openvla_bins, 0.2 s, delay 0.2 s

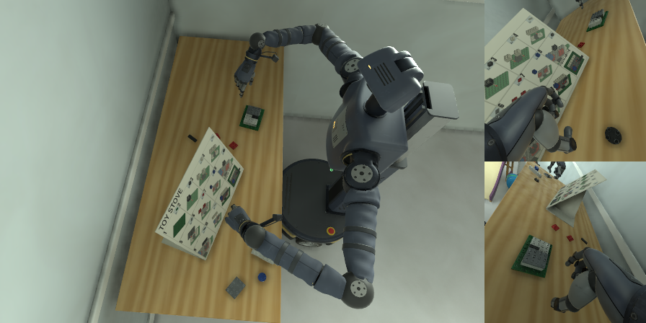R 18 -344 1374, -3 44 90, -52 76 -39, 49, tips 15 3 124, 15 90 125, 6 44 74, -10 40 66, -21 39 60. L -7 232 1115, -4 43 90, 54 77 -34, 26, tips 16 -18 107, 16 -75 107, 6 -44 74, -10 -40 66, -21 -39 60. Base. Camera 1186, 4 -43 -90

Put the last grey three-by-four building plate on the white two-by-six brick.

125 114 134 127 131 134 129 128 128 128 128 128 128 128 128 128 128 128 128 128 128 128 126 162 116 128 123 118 72 128 128 128 128 128 128 128 128 128 128 128 128 128 128 128 128 128 128
